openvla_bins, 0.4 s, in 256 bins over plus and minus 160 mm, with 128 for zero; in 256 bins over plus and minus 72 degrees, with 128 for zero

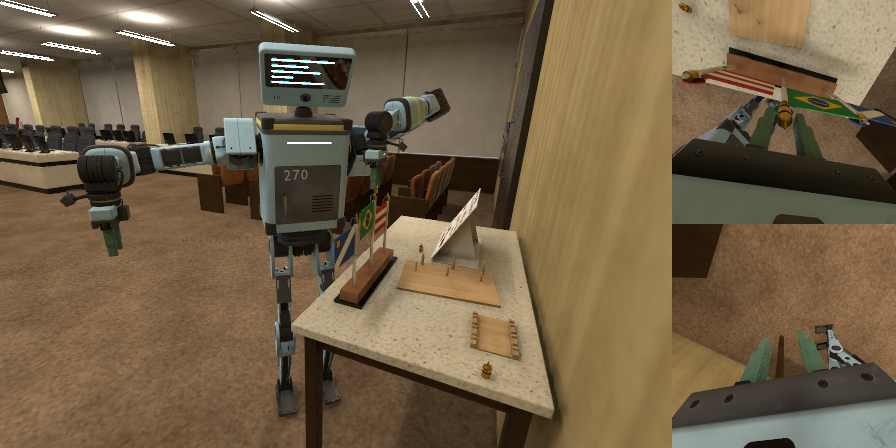R -585 65 840, -2 95 30, -36 -29 89, 38. L 137 -137 1106, -1 95 30, -40 27 -88, 29. Base. Camera 568, 2 -95 -31

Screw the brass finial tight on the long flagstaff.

128 128 128 128 128 128 88 128 128 128 129 74 111 62 128 128 128
